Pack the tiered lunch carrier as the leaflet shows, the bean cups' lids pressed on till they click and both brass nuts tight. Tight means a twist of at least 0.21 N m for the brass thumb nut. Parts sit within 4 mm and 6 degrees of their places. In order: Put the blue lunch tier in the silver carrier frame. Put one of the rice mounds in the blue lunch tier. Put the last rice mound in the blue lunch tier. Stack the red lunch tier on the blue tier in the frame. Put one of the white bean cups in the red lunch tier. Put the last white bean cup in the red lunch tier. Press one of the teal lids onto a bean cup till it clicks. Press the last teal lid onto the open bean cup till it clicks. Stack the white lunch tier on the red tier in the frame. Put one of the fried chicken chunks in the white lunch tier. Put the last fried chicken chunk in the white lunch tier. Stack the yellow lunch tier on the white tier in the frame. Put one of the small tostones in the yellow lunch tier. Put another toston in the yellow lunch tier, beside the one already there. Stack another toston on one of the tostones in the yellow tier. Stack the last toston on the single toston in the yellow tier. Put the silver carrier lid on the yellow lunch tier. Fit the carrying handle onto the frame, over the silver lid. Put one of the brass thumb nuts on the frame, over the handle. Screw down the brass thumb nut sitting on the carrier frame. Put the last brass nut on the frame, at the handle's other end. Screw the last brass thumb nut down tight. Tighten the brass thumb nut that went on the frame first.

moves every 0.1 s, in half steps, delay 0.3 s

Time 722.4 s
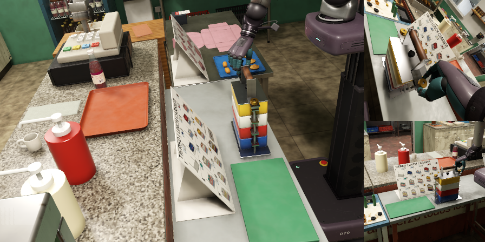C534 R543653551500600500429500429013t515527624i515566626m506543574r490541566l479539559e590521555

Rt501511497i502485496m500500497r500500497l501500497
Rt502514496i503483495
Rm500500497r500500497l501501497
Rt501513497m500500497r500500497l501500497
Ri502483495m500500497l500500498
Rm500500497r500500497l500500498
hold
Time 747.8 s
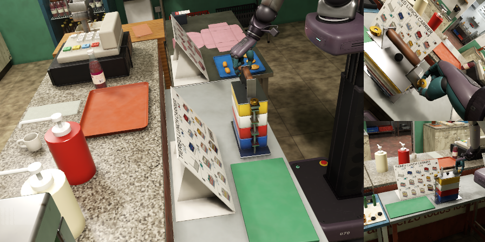C534 R542653551500600499406500467012t514528624i517564626m507545563r490543556l478542551e598525535

R503498497500508500500
R503500497500512500500
R503500497500516500500
R503500500500514500500
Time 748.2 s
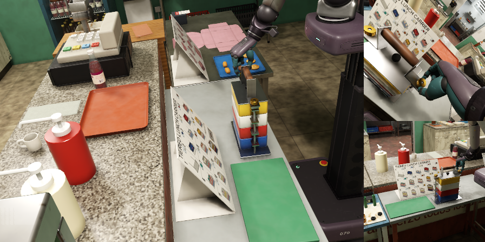C534 R543653551500600500404500472011t515529624i516564626m507545563r490543556l478542551e600525534

hold
Rt509522492
R501498499
hold
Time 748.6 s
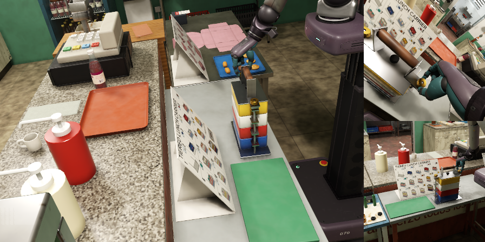C534 R543653551500600500402500479011t514529624i516564626m507545563r490543556l478542551e601525532

R503498500
Rt502511497i500489497
Rt499500500i501500500
Rt500498500i501502500
